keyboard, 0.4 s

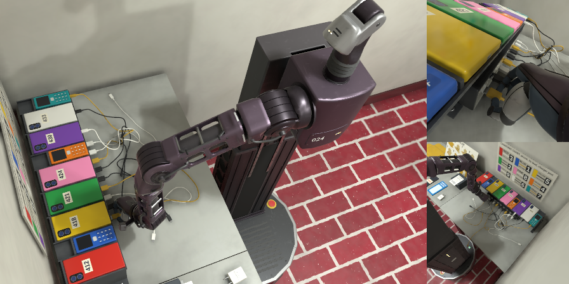R -132 1429 587, -35 93 -14, -43 -3 90, 5, tips 15 26 90, 15 50 92, 5 38 53, -8 36 47, -18 35 43. Base. Camera 1450, 11 84 53, 99 -12 0

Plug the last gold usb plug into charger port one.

> a4 s2 e1 x5 thumb 2 8 -6 index 2 -8 -6
